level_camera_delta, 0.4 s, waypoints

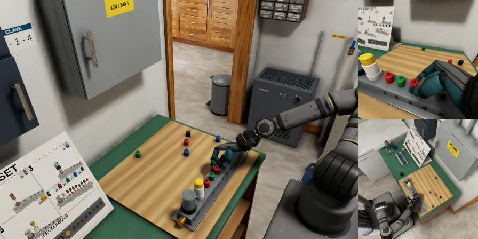R 117 688 697, -38 75 -54, -80 3 60, 7, tips 14 25 104, 13 52 105, 5 38 54. Base. Camera 1579, -1 57 82, 100 2 0

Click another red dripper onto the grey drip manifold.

R501513500500500500493t504534483i507468481m500500499 B500500500
